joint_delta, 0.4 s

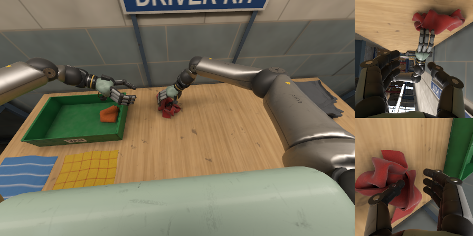R joints 79 21 -92 72 -53 15 51, 612 34 77, -1 58 -81, -2 81 58, 40, tips 0 -30 145, 23 29 146, 0 28 147, -23 28 147. L joints 91 63 -99 96 -39 45 -38, 558 179 231, 1 -86 -51, 100 2 0, 61, tips 0 40 145, 23 -38 147, 0 -39 147, -23 -38 147. Torso joints 738. Base. Head -5 57. Camera 126 -4 651, 54 -5 -84, -9 -100 0

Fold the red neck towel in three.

R496497499496503498497501t500500500i500500500m500501500r500500500 L500500500500500500500499t500500500i500500500m500500500r500501500 B500500500 E501500
